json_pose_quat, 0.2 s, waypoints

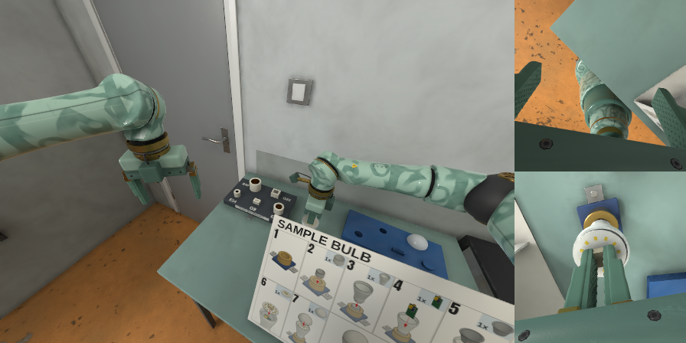R 467 -242 118, 0 0 -100, 82 -58 0, 8. L 452 148 297, 0 0 -100, 0 -100 0, 110. Base. Camera 135 -12 589, 79 -11 -60, -14 -99 0
{"right": {"position": [0.467, -0.242, 0.118], "rotation": [0.001, -0.888, -0.460, 0.000], "gripper": 0.008}, "left": {"position": [0.452, 0.148, 0.297], "rotation": [0.000, -1.000, 0.000, 0.001], "gripper": 0.110}, "base": [0.000, 0.000, 0.000]}

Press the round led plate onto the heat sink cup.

{"right": {"position": [0.469, -0.242, 0.120], "gripper": 0.000}, "left": {"position": [0.452, 0.148, 0.298]}, "base": [0.000, 0.000, 0.001]}
